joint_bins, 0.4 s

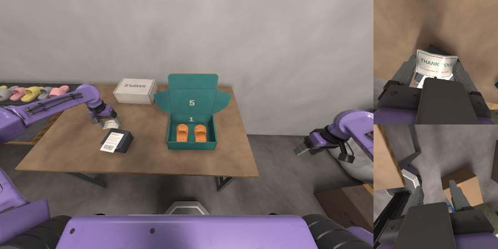R joints 126 106 58 109 -58 -119 44, 365 -531 155, -1 0 -100, 2 -100 0, 58. L joints 116 57 43 81 -48 -82 44, 550 424 120, 0 1 -100, 10 -100 -1, 82. Torso joints 745. Base. Head 0 53. Camera 125 -1 673, 61 0 -80, 0 -100 0

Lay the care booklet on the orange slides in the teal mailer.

127 102 121 135 133 143 150 158 126 92 136 148 128 136 171 216 127 128 128 128 128 128
